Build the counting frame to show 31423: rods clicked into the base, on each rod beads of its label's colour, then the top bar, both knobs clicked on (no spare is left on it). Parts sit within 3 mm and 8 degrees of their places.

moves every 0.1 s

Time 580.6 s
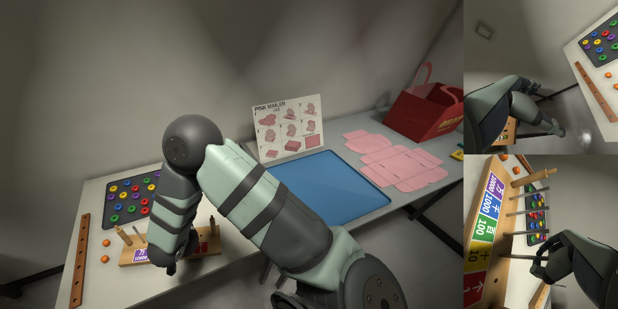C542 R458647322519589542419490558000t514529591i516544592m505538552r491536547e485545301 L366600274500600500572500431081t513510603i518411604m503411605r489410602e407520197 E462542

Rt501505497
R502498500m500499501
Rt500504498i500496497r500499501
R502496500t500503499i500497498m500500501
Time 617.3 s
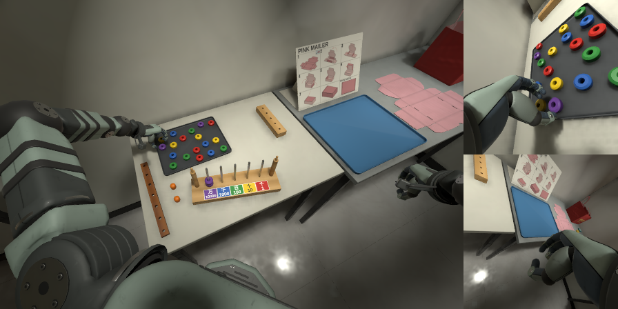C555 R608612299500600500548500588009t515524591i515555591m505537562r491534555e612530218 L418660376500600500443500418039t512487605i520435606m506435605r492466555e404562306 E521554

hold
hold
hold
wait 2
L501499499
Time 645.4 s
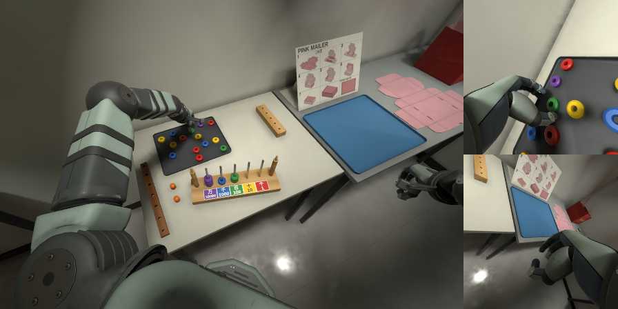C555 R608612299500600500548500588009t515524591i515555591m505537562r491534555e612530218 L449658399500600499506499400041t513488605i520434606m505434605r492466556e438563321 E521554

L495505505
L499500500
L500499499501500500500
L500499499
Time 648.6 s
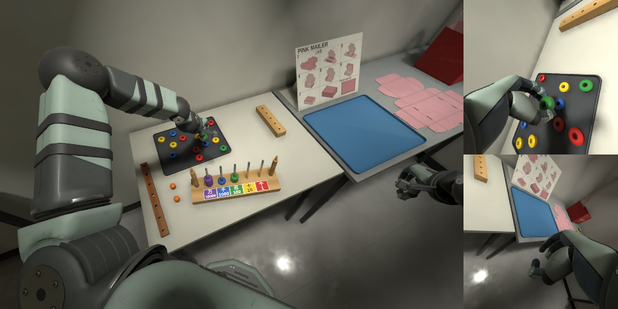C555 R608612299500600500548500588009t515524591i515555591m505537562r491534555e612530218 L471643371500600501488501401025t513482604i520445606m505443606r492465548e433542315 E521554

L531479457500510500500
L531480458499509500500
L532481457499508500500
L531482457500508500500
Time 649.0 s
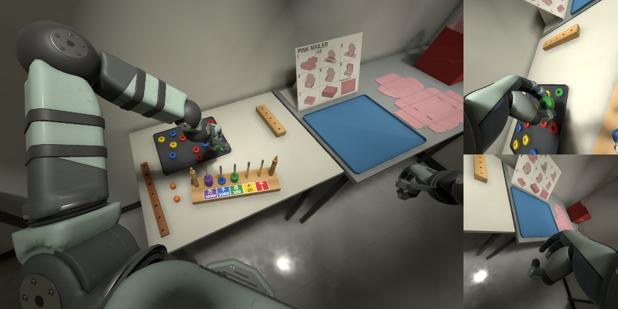C555 R608612299500600500548500588009t515524591i515555591m505537562r491534555e612530218 L485635353500600500475500403025t513482604i520445606m505443606r492465548e438532311 E521554

L531483457500507500500
L531486458500505500500
L526492464500503500500
L519498473
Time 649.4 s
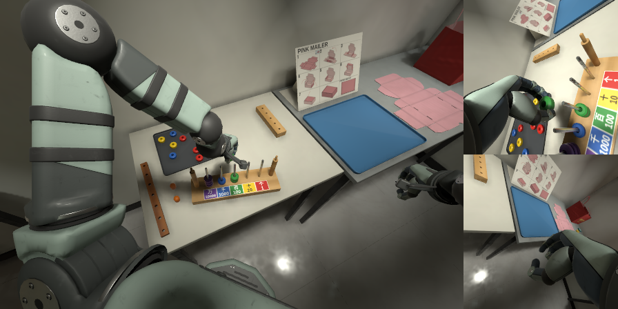C555 R608612299500600500548500588009t515524591i515555591m505537562r491534555e612530218 L498629336500600501467501406025t513482604i520445606m505443606r492465548e450525307 E521554

L510501485499500500500e516500500
Le504502502
hold
hold
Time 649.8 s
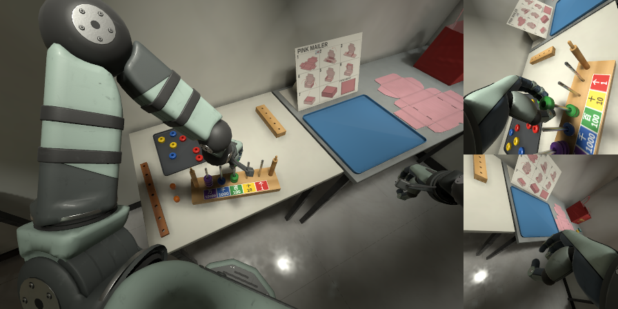C555 R608612299500600500548500588009t515524591i515555591m505537562r491534555e612530218 L501630333500600500467500406025t513482604i520445606m505443606r492465548e454525307 E521554

L499499499
hold
L500502499
L501508501
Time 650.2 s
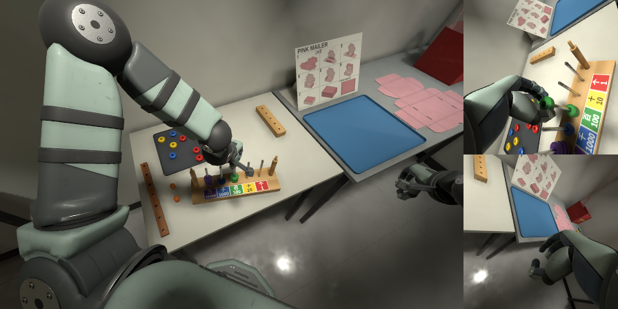C555 R608612299500600500548500588009t515524591i515555591m505537562r491534555e612530218 L501630333500600500467500406025t513482604i520445606m505443606r492465548e454525307 E521554

L501514502
L500517501
L500522499t500495499i500503499m500502499
L499529499t501500500i500501500m500501500
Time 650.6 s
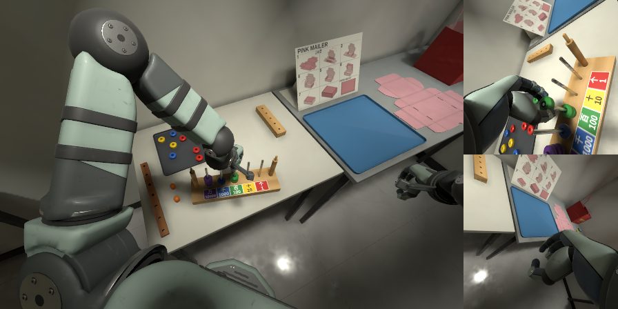C555 R608612299500600500548500588009t515524591i515555591m505537562r491534555e612530218 L502638333500600500467500406026t512482604i520445606m505442606r492465548e458531311 E521554

L499533499t500501500i500499500m500499500
L500533499
L500524498t500501500i500499500m500499500
L499511499i500498500m500498500
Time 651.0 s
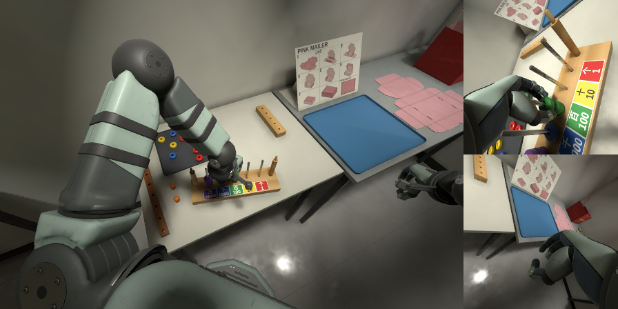C555 R608612299500600500548500588009t515524591i515555591m505537562r491534555e612530218 L502651333500600500467500406029t513483605i520444606m505441606r492465548e463541316 E521554

Lt500504500i500495500m500495500
Lt500504500i500491500m500494500r500501504
Lt500502500i500493500m500496500r500501505
L499499499r500501505
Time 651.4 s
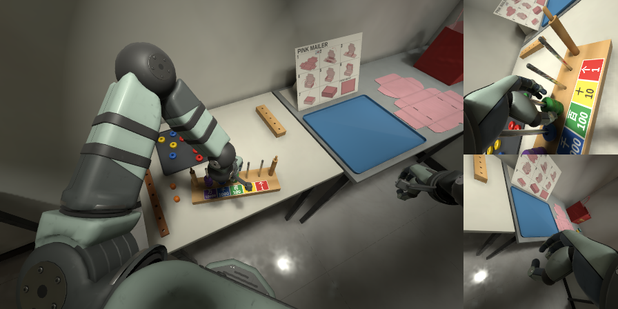C555 R608612299500600500548500588009t515524591i515555591m505537562r491534555e612530218 L502651333500600500467500406039t512487605i520436606m505435606r492466551e463542316 E521554

L499497499t500499500r500500504
L499485499i500500499
L498470500e487478491
L497459499e482469486
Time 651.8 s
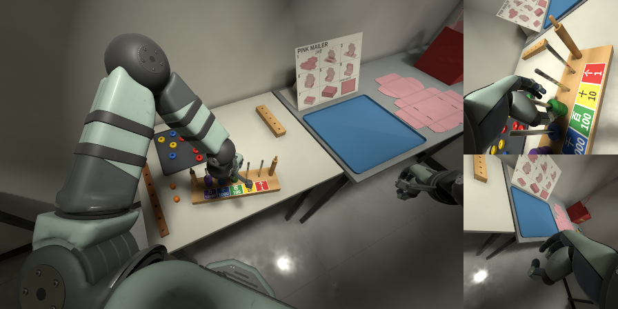C555 R608612299500600500548500588009t515524591i515555591m505537562r491534555e612530218 L501645333500600500467500406038t512486605i520435605m505435606r492466555e461537314 E521554

L496455500e480466482
L495463508e478475486
L493476519e476489493
L490496532
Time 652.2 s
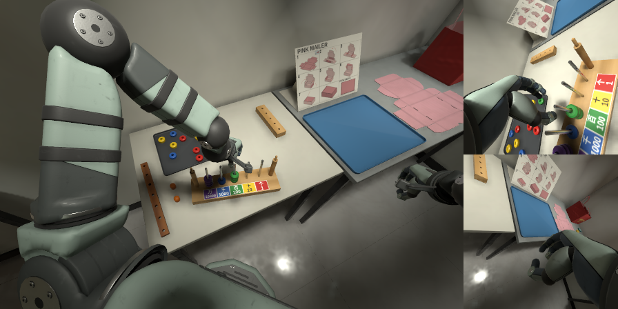C555 R608612299500600500548500588009t515524591i515555591m505537562r491534555e612530219 L500630337500600500467500406038t512486605i520435605m505435606r492466555e451526309 E521554

L487513540
L485523542
L486527540
L487530537
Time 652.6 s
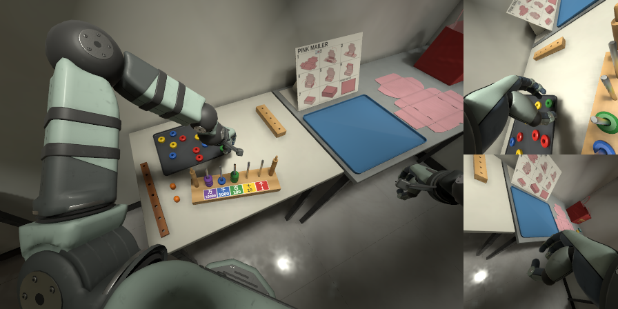C555 R608612299500600500548500588009t515524591i515555591m505537562r491534555e612530218 L494638354500600500467500406038t512486605i520435605m505435606r492466555e445535314 E521554

L487532536
L488533535
L489534533
L492531524
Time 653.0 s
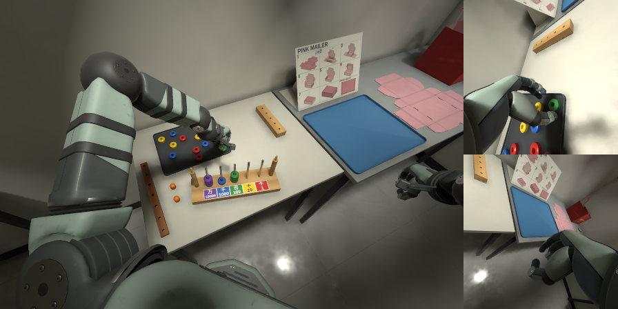C555 R608612299500600500548500588009t515524591i515555591m505537562r491534555e612530218 L489653370500600500467500406038t512486605i520435605m505435606r492466555e446549320 E521554

L494525515
L497513507
hold
hold
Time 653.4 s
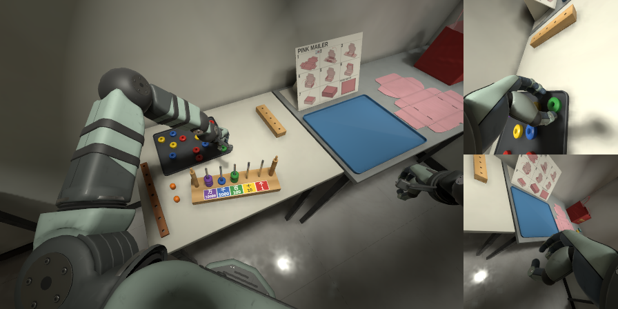C555 R608612299500600500548500588009t515524591i515555591m505537562r491534555e612530218 L487660374500600500467500406038t512486605i520435605m505435606r492466555e447555321 E521554

hold
hold
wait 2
L499499500
hold
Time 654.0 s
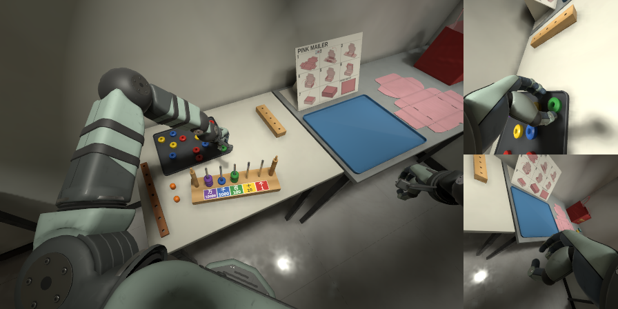C555 R608612299500600500548500588009t515524591i515555591m505537562r491534555e612530218 L487659374500600500467500406038t512486605i520435605m505435606r492466555e447555321 E521554

hold
hold
L500510499
L500519499t500498500i500501500m500503499
L500516499t500495500i500504500m500506499
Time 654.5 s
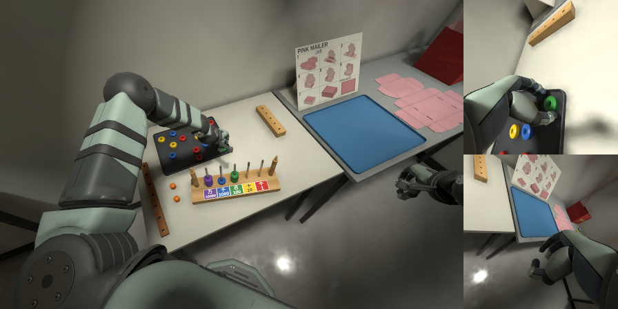C555 R608612299500600500548500588009t515524591i515555591m505537562r491534555e612530218 L487664374500600500467500406038t513486605i520435605m505436605r492466555e448559322 E521554

L500508499t500495500
Lt500495500i500504500m500505500
Lt500496500i500504500m500504500
Lt500501500i500504500m500499500
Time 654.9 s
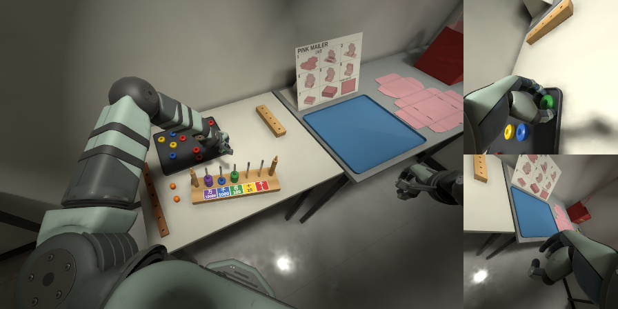C555 R608612299500600500548500588009t515524591i515555591m505537562r491534555e612530218 L488666374500600500467500406028t513481605i520440605m505441605r492466555e449560322 E521554

Lt500501500i499504500
L499497499t500495499i499500500m500502499
L500487497t501490498i499500500m500505499r500500498
L501475493t501493499i500499500m500503500
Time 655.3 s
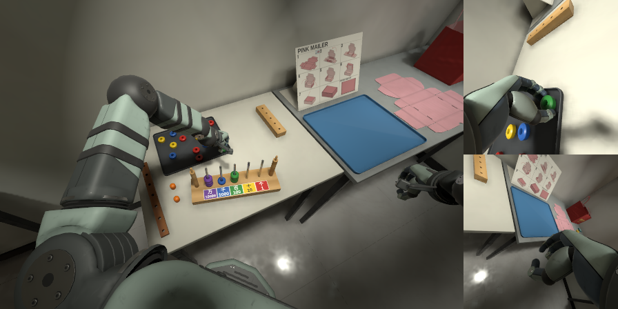C555 R608612299500600500548500588009t515524591i515555591m505537562r491534555e612530218 L488664374500600500467500406027t513480604i520440605m505441605r492466555e448558322 E521554

L505466482i500502500r500500498e491474494
L508462470t500495499i500503499m500503499r500500498e491468491
L510461463t500494499i500504499m500504499r500500498
L511462460t500493499m500505499r500500498
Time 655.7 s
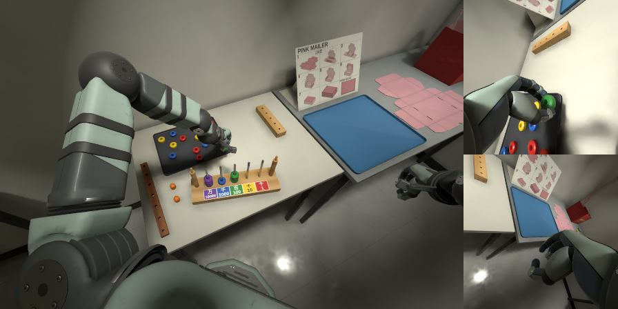C555 R608612299500600500548500588009t515524591i515555591m505537562r491534555e612530218 L491649363500600501467501406026t513480604i520440605m505441605r492466552e445545318 E521554

L512465458t500492499r500500498
L512466457t500492498r500500498
L512468456r500500498
L512471457r500499498
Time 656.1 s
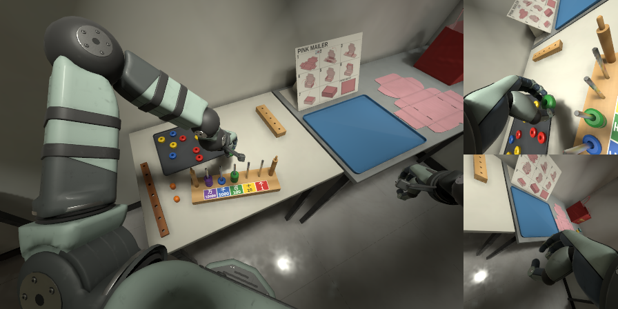C555 R608612299500600500548500588009t515524591i515555591m505537562r491534555e612530218 L497634345501600501467501406026t513480604i520441605m505442606r492466549e447531311 E521554

L510481463
L507491471
L503498484
hold
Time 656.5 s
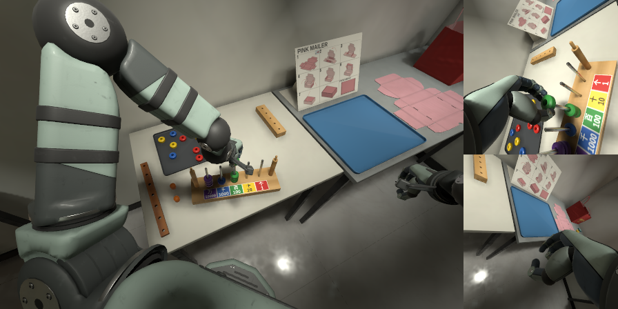C555 R608612299500600500548500588009t515524591i515555591m505537562r491534555e612530219 L500629333500600500467501406026t513480604i520441605m505442606r492465548e453524307 E521554

L499500500
hold
L499500499
L499505498
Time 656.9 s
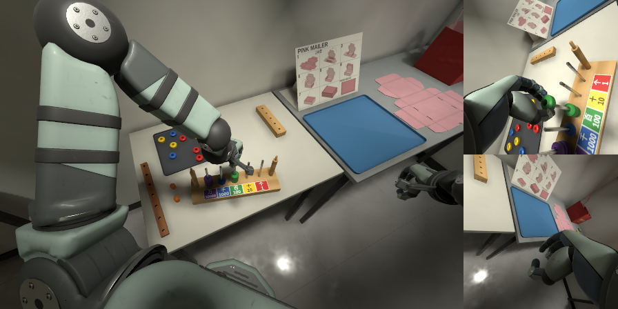C555 R608612299500600500548500588009t515524591i515555591m505537562r491534555e612530218 L501629333500600500467500406026t513480604i520441605m505442606r492465548e453524307 E521554

L499510498
L499514499
L499517500t500494499
L499524499t500498500i500501500m500501500
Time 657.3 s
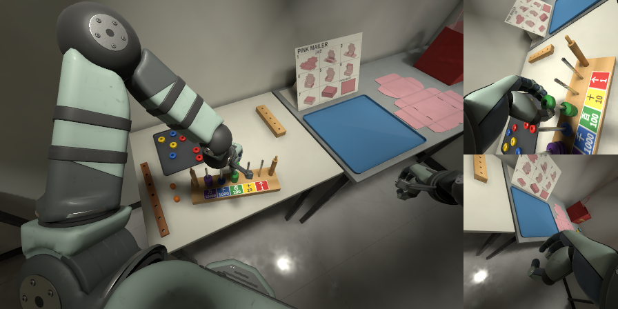C555 R608612299500600500548500588009t515524591i515555591m505537562r491534555e612530218 L501635333500600500467500406026t513480604i520441605m505442606r492465548e456529310 E521554

L500529499t500501500i500499500m500499500
L500529499e509527514
L499525498t500501500i500499500m500499500
L499515499i500499500m500499500
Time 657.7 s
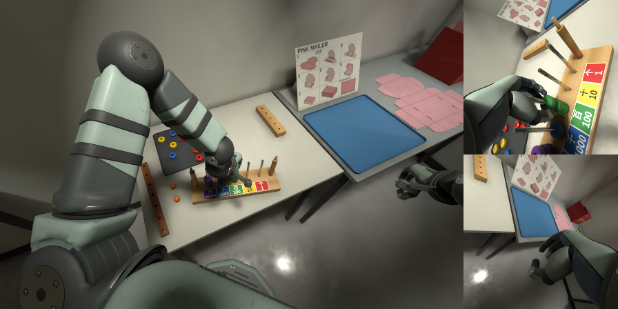C555 R608612299500600500548500588009t515524591i515555591m505537562r491534555e612530218 L501647333500600500467500406029t512481604i520439605m505440606r492465548e460538315 E521554

L499505499t500503500i500497500m500497500
Lt500504500i500496500m500496500
Li500498500m500496500r500501502
Lr500501504
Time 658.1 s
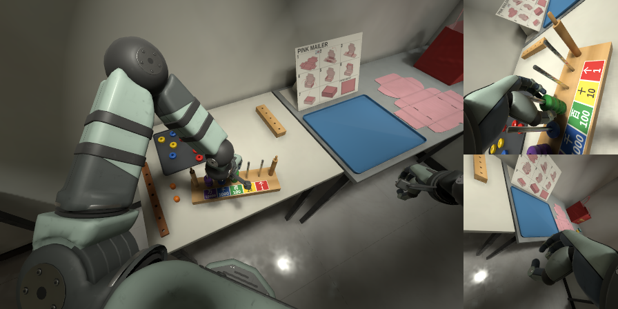C555 R608612299500600500548500588009t515524591i515555591m505537562r491534555e612530218 L501648333500600500467500406036t512485604i520436605m505436606r492465549e460540316 E521554

L499497500r500501505
L499483500t500502500i500498500m500499499r500500505
L498468499r500500503
L497460500t500502500
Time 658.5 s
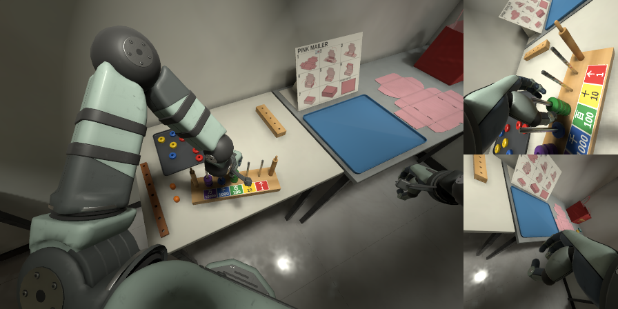C555 R608612299500600500548500588009t515524591i515555591m505537562r491534555e612530218 L500641333500600500467500406039t512486604i520435605m505435605r492466554e458534312 E521554

L495462504m500499500r500500501
L491478519
L486496535
L481510546
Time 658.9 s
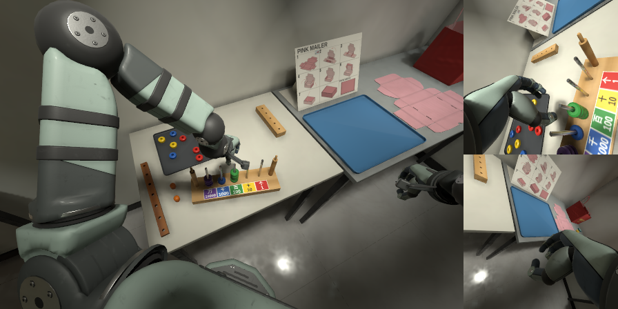C555 R608612299500600500548500588009t515524591i515555591m505537562r491534555e612530219 L497632341500600500467500406041t512487604i520434605m505434605r492466555e448528310 E521554

L480517548
L480521547
L481522545
L481524544
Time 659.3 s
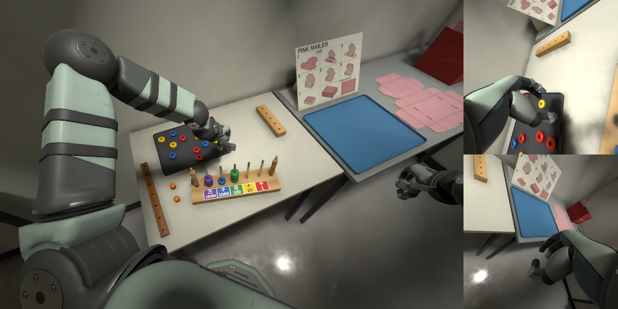C555 R608612299500600500548500588009t515524591i515555591m505537562r491534555e612530218 L489640361500600500467500406041t512487604i520434605m505434605r492466555e441538315 E521554

L482526544
L482529543
L483530541
L487528532
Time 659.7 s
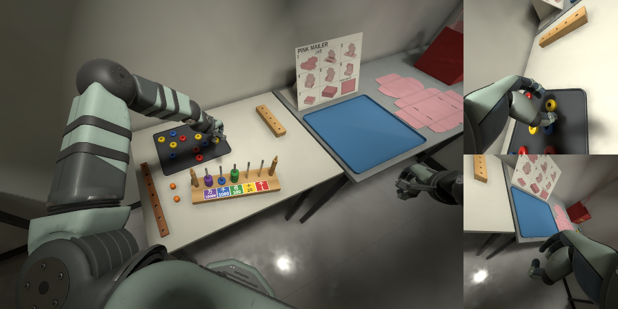C555 R608612299500600500548500588009t515524591i515555591m505537562r491534555e612530218 L481653380500600500467500406041t512487604i520434605m505434605r492466555e442552320 E521554

L491523521
L495514510
hold
hold
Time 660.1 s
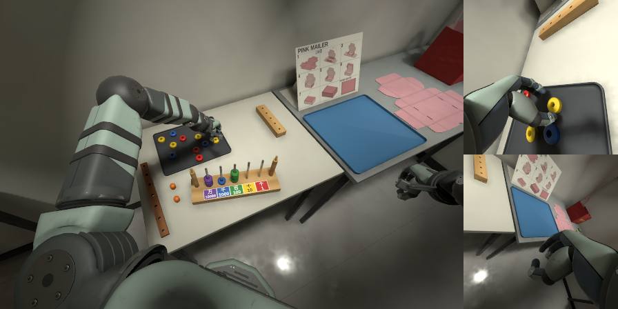C555 R608612299500600500548500588009t515524591i515555591m505537562r491534555e612530218 L478660386500600500467500406041t512487604i520434605m505434605r492466555e443559322 E521554

hold
hold
hold
L499511500
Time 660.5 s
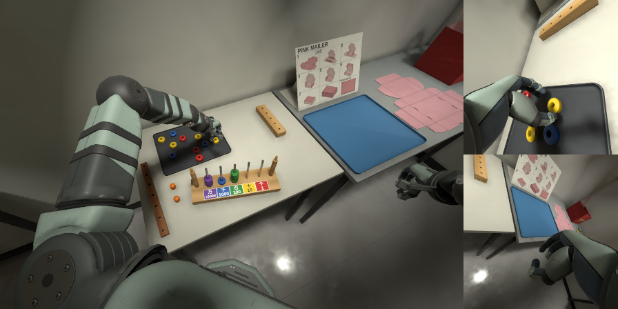C555 R608612299500600500548500588009t515524591i515555591m505537562r491534555e612530218 L478660386500600501467500406041t512487604i520434605m505434605r492466555e443559322 E521554

L499521499t500498500i499502500m500501500
L499518499t500495500i499505500m500505500e501519502
L499508500i500505500e500511501
Lt500495500i500505500m500505500
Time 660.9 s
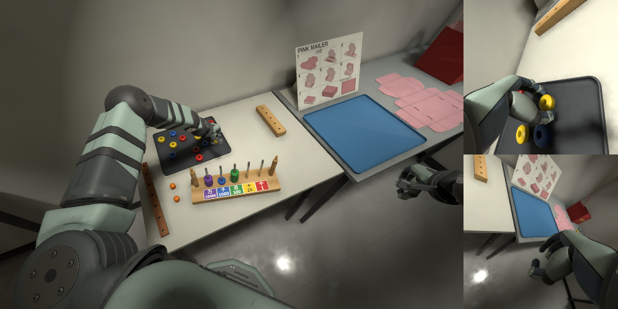C555 R608611299500600500548500588009t515524591i515555591m505537562r491534555e612530218 L478666386500600500467500406032t512483604i520439605m505438605r492466555e444565322 E521554

Lt500496500i500505500m500505500
Lt500496500i500505500m500505500
Lt500501500i500499500m500505500
L500498499t501497500i500501500m500501500
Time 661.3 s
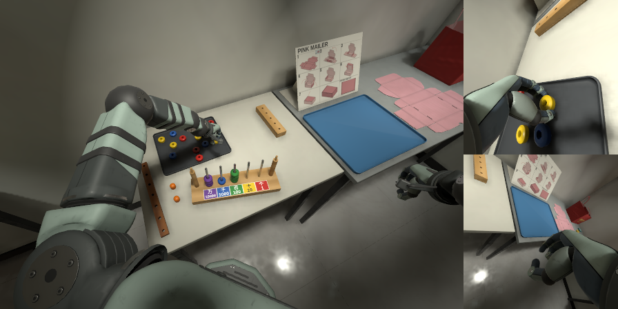C555 R608612299500600500548500588009t515524591i515555591m505537562r491534555e612530218 L478666386500600500467500406029t512483605i520441605m505442606r492466555e444565323 E521554

L501489497t501491498i500503499m500501499r500500498
L503479495
L509472485t500493499m500503499r500500497
L515471475i499504499m500504499
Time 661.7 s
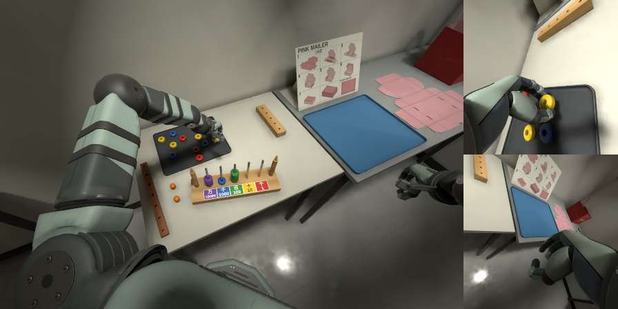C555 R608612299500600500548500588009t515524591i515555591m505537562r491534555e612530218 L481657382500600501467501406027t513480604i520441605m505441605r492466553e443558321 E521554

L520470468r500500498
L522471465r500500498
L523472464t500492498r500500498
L523474463i500505499m500504499r500500498
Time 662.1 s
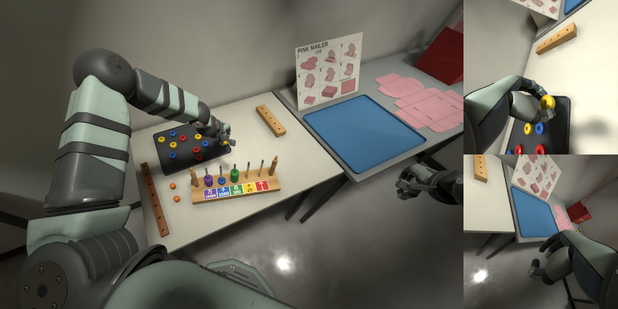C555 R608612299500600500548500588009t515524591i515555591m505537562r491534555e612530218 L491645367500600501467501406026t512481605i520442605m505442605r492466550e444545318 E521554

L523475462r500499498
L523476462e512480492
L524476462t501491499
L524478462r499499499
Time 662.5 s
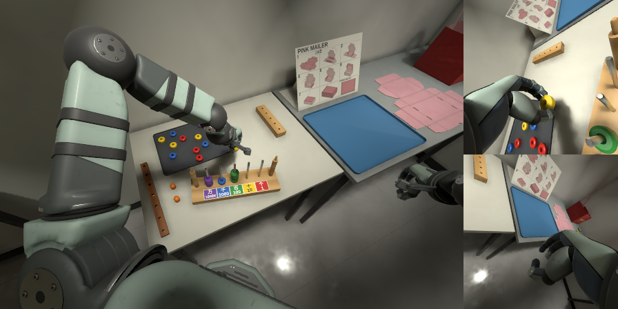C555 R608612299500600500548500588009t515524591i515555591m505537562r491534555e612530218 L502635351500600501467501406026t512481605i521442605m505442605r492465549e449536314 E521554

L524480462
L524482462
L520489468
L514497476
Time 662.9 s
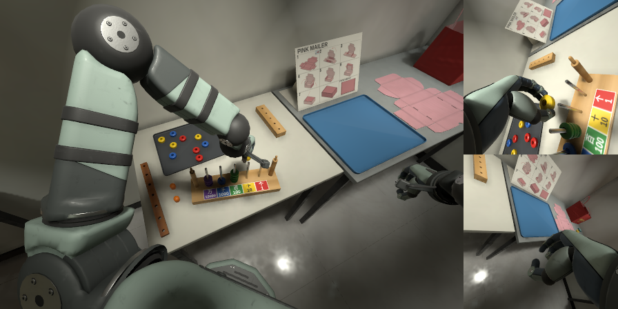C555 R608612299500600500548500588009t515524591i515555591m505537562r491534555e612530219 L512629337500600501467501406026t512481605i521442605m505442605r491464548e459528309 E521554

L507500487
hold
hold
hold
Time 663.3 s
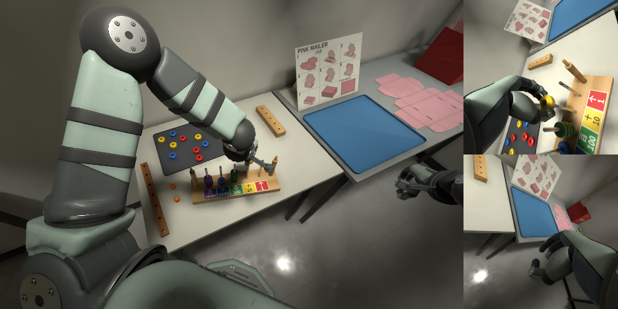C555 R608612299500600500548500588009t515524591i515555591m505537562r491534555e612530218 L513630335500600500467500406026t512481605i521442605m505442605r491464548e463528308 E521554

L499506499
L499512499
L499517500
L499520500t501493499i499503500m500503499
